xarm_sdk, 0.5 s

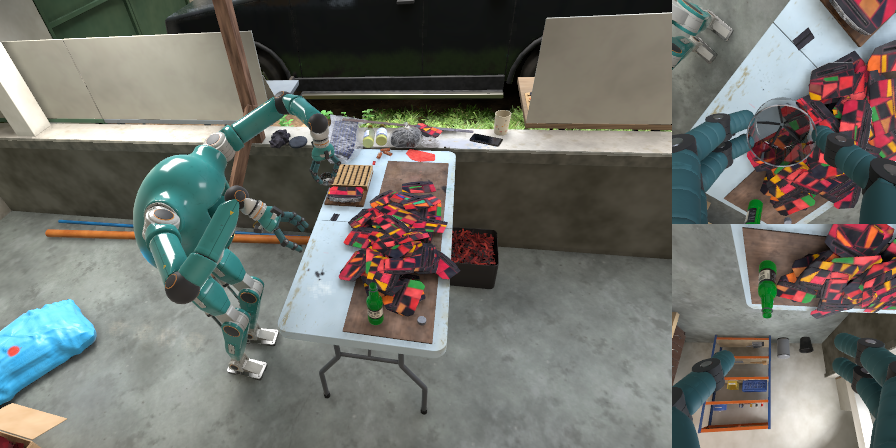R 529 -198 378, 70 10 -71, -15 99 0, 85, tips 0 -52 146, 12 50 147, -12 50 147. L 504 220 313, 1 0 -100, 77 64 1, 49, tips 0 33 145, 12 -33 146, -12 -34 146. Base. Camera 974 -1140 1312, -24 71 -66, 97 23 -11
right.set_servo_cartesian([528.5, -198.3, 378.4, -179.9, 44.7, -171.3])
right.set_gripper_position(571)
right.move_thumb(0.0, -51.7, 145.5)
right.move_index(11.5, 50.2, 146.5)
right.move_middle(-11.5, 50.2, 146.5)
left.set_servo_cartesian([503.6, 220.0, 312.7, 179.6, 0.4, 129.8])
left.set_gripper_position(328)
left.move_thumb(0.0, 32.6, 145.3)
left.move_index(11.5, -32.7, 146.3)
left.move_middle(-11.5, -33.5, 146.5)
base.move(0.0, 0.0, 0.0)

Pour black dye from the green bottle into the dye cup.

right.set_servo_cartesian([530.7, -197.9, 353.3, -179.9, 43.9, -171.3])
right.set_gripper_position(570)
right.move_index(11.5, 50.3, 146.5)
right.move_middle(-11.5, 50.3, 146.5)
left.set_servo_cartesian([504.3, 220.2, 287.1, 180.3, 0.0, 129.8])
left.set_gripper_position(227)
left.move_thumb(0.0, 25.2, 144.0)
left.move_index(11.5, -26.3, 145.3)
left.move_middle(-11.5, -26.5, 145.5)
